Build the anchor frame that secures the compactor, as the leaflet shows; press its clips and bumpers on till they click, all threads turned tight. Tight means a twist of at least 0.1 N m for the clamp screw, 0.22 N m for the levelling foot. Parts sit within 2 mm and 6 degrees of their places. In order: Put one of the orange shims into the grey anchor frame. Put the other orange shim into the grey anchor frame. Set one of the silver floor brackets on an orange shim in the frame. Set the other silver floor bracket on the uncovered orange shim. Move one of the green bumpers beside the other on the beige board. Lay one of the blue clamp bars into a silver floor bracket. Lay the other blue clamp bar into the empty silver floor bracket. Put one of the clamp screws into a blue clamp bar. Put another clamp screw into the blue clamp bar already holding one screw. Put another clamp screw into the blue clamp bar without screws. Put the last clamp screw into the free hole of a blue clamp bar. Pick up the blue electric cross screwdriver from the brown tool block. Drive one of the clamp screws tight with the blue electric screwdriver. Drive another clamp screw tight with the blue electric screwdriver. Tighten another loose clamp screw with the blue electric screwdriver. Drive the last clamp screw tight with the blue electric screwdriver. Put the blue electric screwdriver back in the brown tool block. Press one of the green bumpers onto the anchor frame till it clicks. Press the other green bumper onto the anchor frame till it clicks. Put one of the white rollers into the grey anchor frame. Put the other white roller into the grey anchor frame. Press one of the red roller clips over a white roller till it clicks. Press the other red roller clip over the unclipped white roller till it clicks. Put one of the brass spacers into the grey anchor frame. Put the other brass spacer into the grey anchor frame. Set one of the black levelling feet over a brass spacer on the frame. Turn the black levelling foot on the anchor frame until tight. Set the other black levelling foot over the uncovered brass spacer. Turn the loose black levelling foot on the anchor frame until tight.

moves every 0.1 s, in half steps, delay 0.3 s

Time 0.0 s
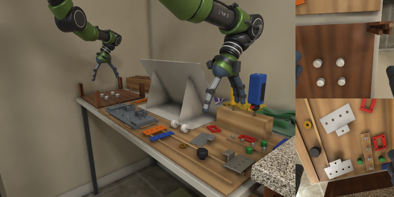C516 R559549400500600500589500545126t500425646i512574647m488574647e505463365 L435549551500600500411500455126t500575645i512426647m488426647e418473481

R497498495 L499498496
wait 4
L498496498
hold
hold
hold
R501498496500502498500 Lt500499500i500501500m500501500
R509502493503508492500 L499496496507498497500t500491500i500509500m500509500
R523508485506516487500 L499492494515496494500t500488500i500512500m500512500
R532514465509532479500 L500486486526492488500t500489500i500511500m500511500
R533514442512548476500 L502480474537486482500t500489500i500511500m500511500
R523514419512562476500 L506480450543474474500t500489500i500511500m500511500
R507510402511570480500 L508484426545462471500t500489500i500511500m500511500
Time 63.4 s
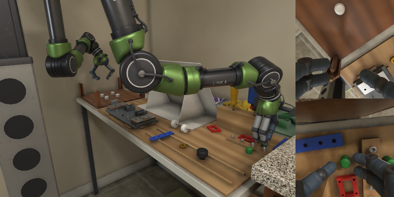C516 R594582398500600500418500443025t500478645i512521646m488521646e495517376 L433551541500600500599500488040t500529629i512472631m488472631e410519460

hold
hold
hold
hold
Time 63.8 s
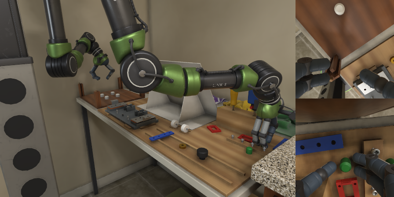C516 R594583398500600500418500443025t500478645i512521646m488521646e495517376 L433551541500600500599500488040t500529629i512472631m488472631e410519460

R498500500
hold
hold
Rt500503500i500497500m500497500
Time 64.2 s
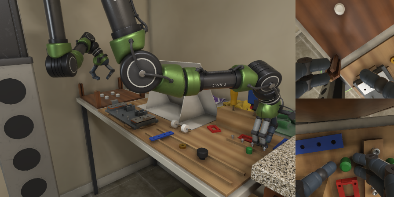C516 R594583399500600500418500443025t500478645i512521646m488521646e495517376 L433551541500600500599500488040t500529629i512472631m488472631e410519460

Rt500504500i500495500m500496500
Rt500505500m500495500
Rt500505500i500495500m500495500
Rt500505500i500495500m500495500
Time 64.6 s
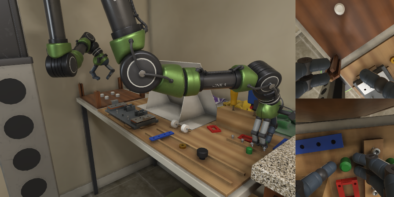C516 R594583399500600500418500443023t500480645i512519647m488520646e495517376 L433551541500600500599500488040t500529629i512472631m488472631e410519460

Rt500505500i500495500m500495500
Rt500505500i500495500m500495500
Rt500501500i500499500m500499500
Rt500504498i500497498m500497498
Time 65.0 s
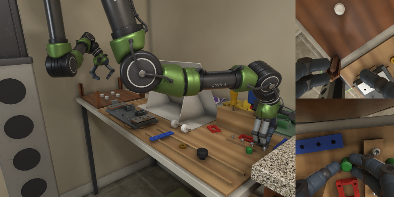C516 R594583399500600500418500443012t500485645i512514647m488514647e495517376 L433551541500600500599500488040t500529629i512472631m488472631e410519460

Rt500507496i500494497m500495497
hold
Rt500507497m500494498
hold
